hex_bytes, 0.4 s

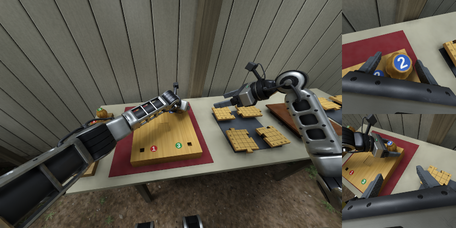R 219 291 396, -56 67 50, 67 1 74, 85. L 57 423 518, 30 70 65, 91 0 -42, 85. Base. Camera 1267, 0 68 73, 100 0 0

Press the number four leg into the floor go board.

8008008008008008003A37B76F44B78398077CF39D800800800
